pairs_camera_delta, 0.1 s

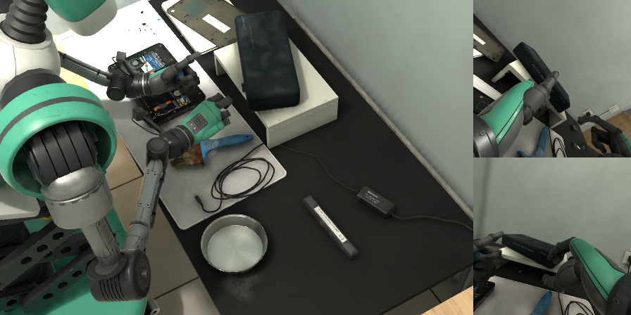R -50 -113 1684, 31 -16 94, 69 -64 -34, 32, tips 15 23 125, 24 70 125, 6 70 125, -10 40 66, -21 39 59. L -91 -176 1753, 77 44 -45, -62 65 -43, 0, tips 67 -95 80, 23 -42 60, 5 -41 60, -12 -35 47, -29 -43 56. Camera 1412, -6 -60 -79

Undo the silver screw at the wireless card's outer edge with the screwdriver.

R: position x=+0 y=+0 z=+1 rotation rx=+0.0 ry=-0.1 rz=+0.0 grip=-1 thumb thumb_x=+0 thumb_y=+0 thumb_z=-1 index index_x=+0 index_y=+0 index_z=+0 little little_x=+0 little_y=+0 little_z=+0 | L: position x=-8 y=+8 z=-3 rotation rx=-0.1 ry=+6.0 rz=+8.0 thumb thumb_x=-2 thumb_y=-1 thumb_z=+0 index index_x=+0 index_y=-3 index_z=-4 middle middle_x=+0 middle_y=-3 middle_z=-5 ring ring_x=+0 ring_y=-2 ring_z=-1 little little_x=+0 little_y=-1 little_z=-1
